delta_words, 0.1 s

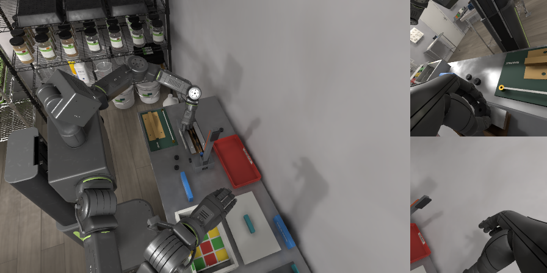R 67 635 244, 33 87 38, 57 -50 65, 81, tips 13 -10 103, 18 89 104, 3 90 105, -11 90 102, -24 88 86. L -35 1044 826, 0 100 0, 31 0 95, 17, tips 13 -25 104, 20 -54 105, 5 -54 105, -8 -34 53, -17 -33 48. Base. Camera 1978, 5 80 59, 100 -7 0

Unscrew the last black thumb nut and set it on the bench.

R right 0 L up 1 ccw 11 close 15t501486496i499508498m500508497r500500499l501500499 B500500500
